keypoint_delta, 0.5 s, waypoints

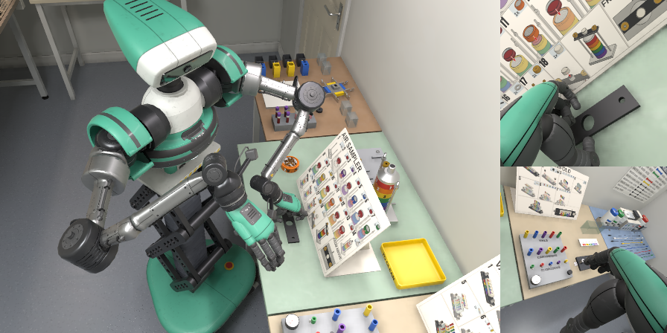R 30 780 502, 0 100 0, 80 0 -60, 96, tips 15 -12 123, 21 106 124, 4 106 125, -13 107 122, -28 104 102. L 156 1174 854, -1 100 0, -99 -1 -12, 29, tips 16 -16 107, 16 -77 108, 7 -43 74, -10 -40 66, -21 -39 60. Base. Camera 1188, 1 72 69, 100 -2 0

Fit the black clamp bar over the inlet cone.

R500500500 L502503505505501500497500499t500500500r500501500l500500500 B500500500
